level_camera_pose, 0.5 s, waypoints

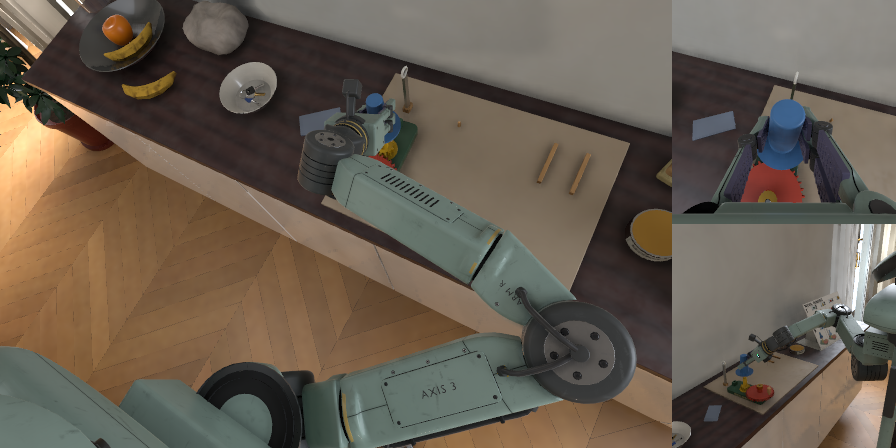R -68 653 458, 23 64 73, 97 -7 -24, 36. Base. Camera 816, -20 92 35, 98 21 0
R483663365523564573597493476036 B500500500

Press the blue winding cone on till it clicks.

R483667365523564574597495475000
